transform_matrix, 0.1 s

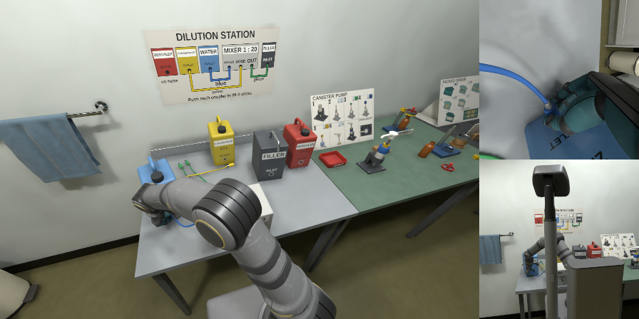R 468 271 48, 57 -46 -68, -20 73 -66, 12, tips 14 27 104, 21 51 105, 6 52 104. Base. Camera 19 136 658, 73 -21 -65, -27 -96 0
matrix: -0.798 -0.197 0.570 0.468 -0.510 0.725 -0.463 0.271 -0.323 -0.660 -0.679 0.048; gripper: 0.012; thumb: 0.014 0.027 0.104; index: 0.021 0.051 0.105; middle: 0.006 0.052 0.104
base: 0.000 0.000 0.000

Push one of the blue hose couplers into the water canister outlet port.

matrix: -0.776 -0.142 0.615 0.472 -0.575 0.561 -0.596 0.272 -0.260 -0.816 -0.517 0.048; gripper: 0.000; thumb: 0.014 0.047 0.096; index: 0.019 0.040 0.102; middle: 0.005 0.044 0.102
